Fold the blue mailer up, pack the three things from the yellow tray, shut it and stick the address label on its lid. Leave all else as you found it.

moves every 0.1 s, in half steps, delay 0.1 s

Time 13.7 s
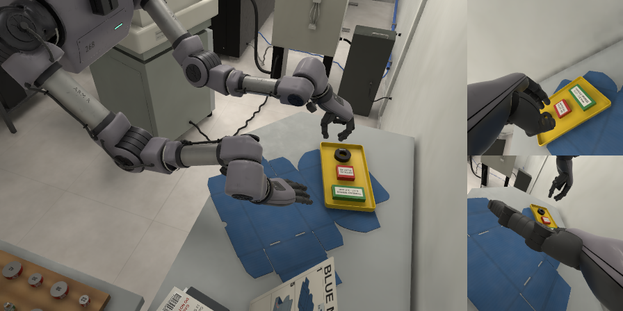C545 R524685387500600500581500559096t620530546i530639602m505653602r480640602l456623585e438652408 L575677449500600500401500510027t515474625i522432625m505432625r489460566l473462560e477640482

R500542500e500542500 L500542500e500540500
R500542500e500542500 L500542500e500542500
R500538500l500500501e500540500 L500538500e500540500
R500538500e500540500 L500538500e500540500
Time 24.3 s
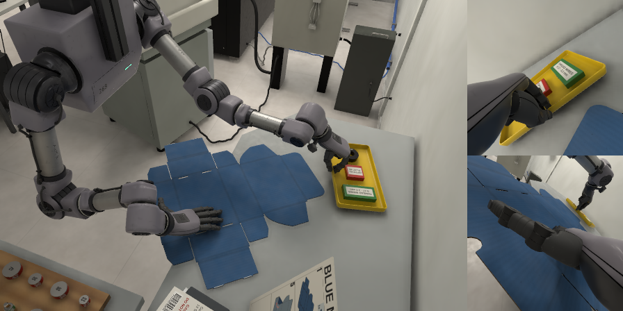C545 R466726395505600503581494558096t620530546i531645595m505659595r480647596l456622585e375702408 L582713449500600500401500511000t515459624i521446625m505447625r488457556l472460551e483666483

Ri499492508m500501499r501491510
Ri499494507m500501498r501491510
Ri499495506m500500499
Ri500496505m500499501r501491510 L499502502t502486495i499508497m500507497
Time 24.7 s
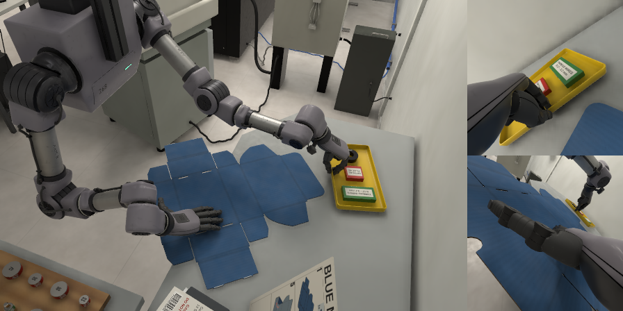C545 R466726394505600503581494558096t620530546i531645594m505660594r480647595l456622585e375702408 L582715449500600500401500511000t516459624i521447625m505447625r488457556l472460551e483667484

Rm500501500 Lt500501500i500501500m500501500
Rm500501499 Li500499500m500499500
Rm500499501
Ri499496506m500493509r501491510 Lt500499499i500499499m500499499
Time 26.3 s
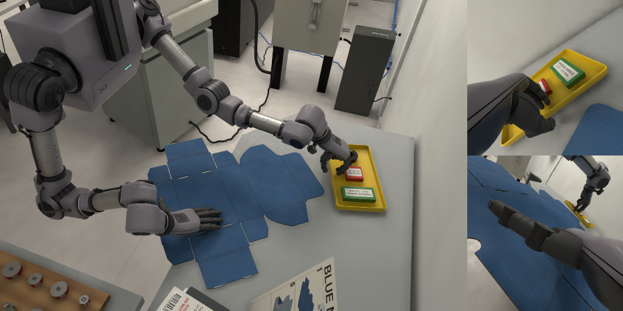C545 R466726395506600503581493559096t620530546i530644597m505657598r480645598l456622585e374702408 L582713449500600500401500511027t515475624i522433625m505433625r489460566l473462559e483666484

Ri499494507m500492509r500502498 L496426503
Ri499494506m500494507r500504495 L497436501
Ri499495506m500498503 L497468501
Ri499496505m500501498r500503495
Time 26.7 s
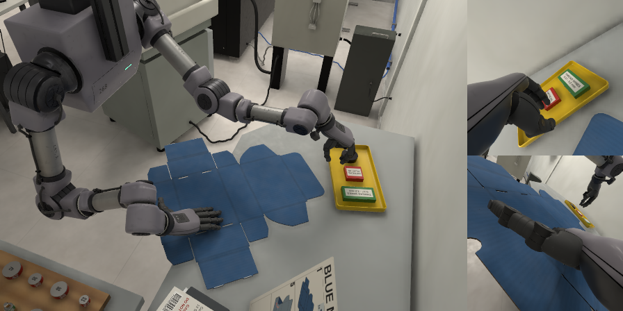C545 R466726395506600503581493559096t620530546i530644597m505657598r480646596l456622585e374702408 L582699448501600500401501511027t515475624i522433625m505433625r489460566l473462559e484664482

Ri500497503m500503495r500499501 L495502504
Ri499495506m500502496r500498503
Ri499493508m500503495
Ri499493509
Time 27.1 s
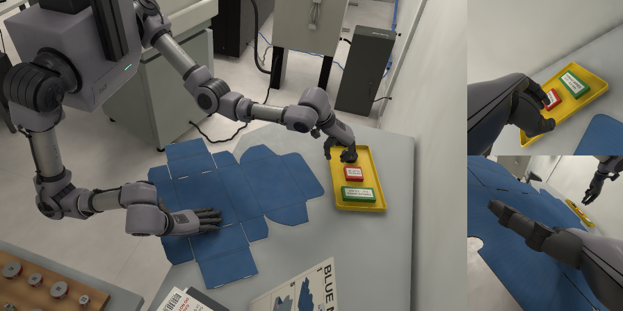C545 R465727394505600503581494559096t620530546i531646594m505660593r479648593l456622585e374702408 L582699449500600500401500511027t515475624i522433625m505433625r489460566l473462559e484664482

Ri499492510m500502497r500497505
Rm500500499r501495506 L495504504
Rm500498503r501493509
Rm500494508r501491510 L495504504
Rm500492510r501491510
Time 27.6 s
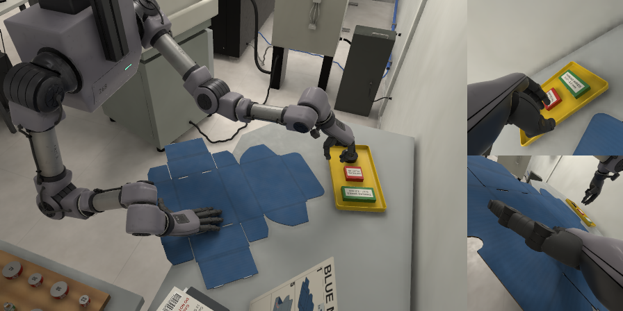C545 R465727394504600503581495559096t620530546i531646593m505661592r479649593l456622585e375702408 L582699449500600500401500511027t515475624i522433625m505433625r489460566l473462559e483665482

Rm500491511r501491510
Ri499492510m500491511r501491510 Lt501503500i500499500m500497500r500502500l500502500
Ri499491510r501491510 Lt510520501i501490501m500491501r500500505l500501504
Rm500493509r501491510 Lt509524501i501488502m500488503r500499507l500499506
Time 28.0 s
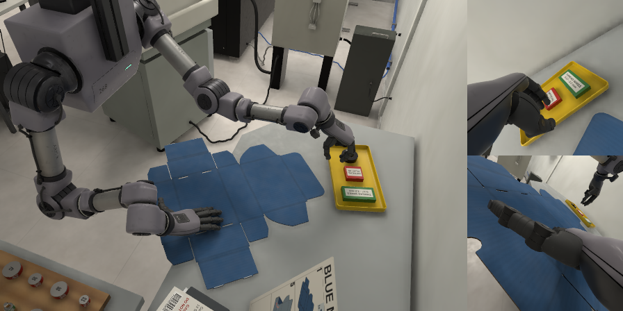C545 R466726395505600503581494559096t620530546i530645595m505658596r480646595l456622585e375702408 L582699449500600500401500511028t515475624i522432625m505432625r489461566l473463559e483665482

Rm500493509r501491510 Lt510521499i501488501m500488502r500499507l500499506
Rm500492509r501491510 Lt512512498i501487500m500487502r500498507l500499506
Rm500491510 Lt513505498i501487500m500487501r500498507l500498506
Ri499491510m500491511 Lt513502498i501487499m500487500r500497507l500498506
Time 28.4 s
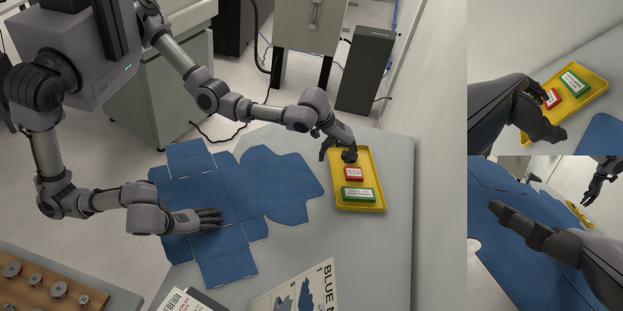C545 R466726395506600503581493559096t620530546i530644596m505657597r480646597l456622585e375702408 L582699449500600500401500511067t528499624i524418626m505417628r489460574l473463566e483665482

Rm500491510 Lt513501497i501487498m500487499r500497507l500498506
Rr501492509 Lt513500497i501487497m500487499r500496507l500497506
Ri499493508m500490511r501492508 Lt513500497i501488497m500487498r500496507l499497506
Rm500491510r501494506 Lt513500496i501488496m500487497r500495507l499496506
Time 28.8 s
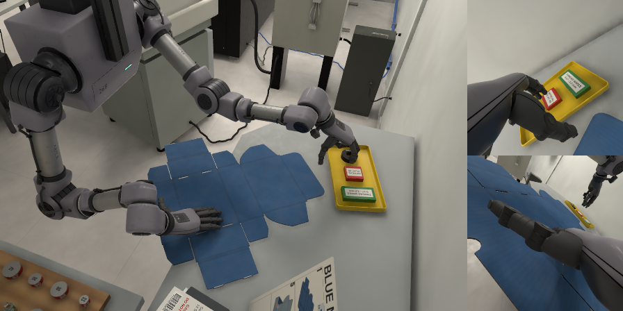C545 R466726395506600503581493559096t620530546i530643597m505656598r480645598l456622585e374702408 L582699449500600500401500511086t545501621i525401625m505400627r489456584l473460574e483665482

Ri499495506r500499501 Lt512499496i501488496m500487497r500495506l499496506
Ri499496505r500504495 Lt512499495i501488495m500487496r500494506l499496505
Ri500497504m500492509 Lt512498495i501488495m500487496r500494506l499495505
Ri500497504m500492509r500504495 Lt512498495i501490494m500487495r500494506l499495505
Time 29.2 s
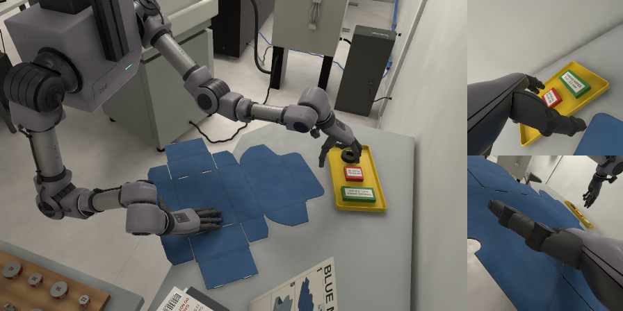C545 R466726395506600503581493559096t620530546i530644597m505657598r480646597l456622585e374702408 L582699449500600500401500511096t561501616i527385620m505384624r488450592l472455582e483665482

Rm500492510r500503495 Lt512498494i501491494m500488494r500493506l499494505
Ri499493508m500491510 L496502500t511498493i501494495m500488493r499493505l499494505
Ri499492509m500491511r500501499 Lt511498493i501491494m500488493r499492505l499494504
Ri499492510r500501498 L496502503t511498493i501491493m500489493r499492505l499493504
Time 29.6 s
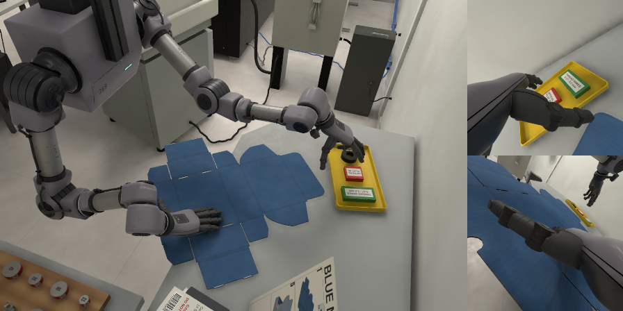C545 R465726394505600503581494559096t620530546i531646594m505659595r479649593l456622585e374702408 L582699449500600500401500511096t576498609i528374613m505368617r488442600l471448588e483665482

Rr500501499 Lt510497492i501492493m500492494r499492504l499493504
Ri499492509m500491511r500496505 Lt510496492m500493495r499491504l499493503
R486518497491500513500r501493509 L495502502500502500500t509496491r499491503l498493503
R481504492492504514500m500491511 L486502497503516504500t509497491i501496496m500497498r499491503l498492503
